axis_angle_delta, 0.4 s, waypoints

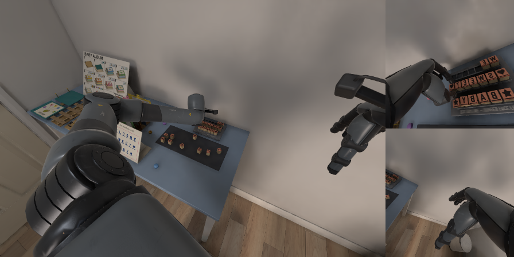R 441 -53 382, 0 0 -100, 100 0 0, 96, tips 17 -13 122, 29 106 123, 6 107 125, -18 107 121. L 615 425 43, -2 0 -100, -85 -53 1, 9, tips 16 -29 123, 25 -64 125, 6 -45 64, -14 -42 57. Camera 112 53 621, 53 45 -72, 65 -76 0

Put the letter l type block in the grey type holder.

right position: 0.0 0.0 0.0
left position: -0.1 -0.3 2.6; rotation: -0.05 -0.83 -0.55 0.9; gripper: 1.1; thumb: 0.1 0.2 0.0; index: 0.0 -0.2 0.0; middle: 0.0 0.1 0.9; ring: 0.0 0.2 0.7
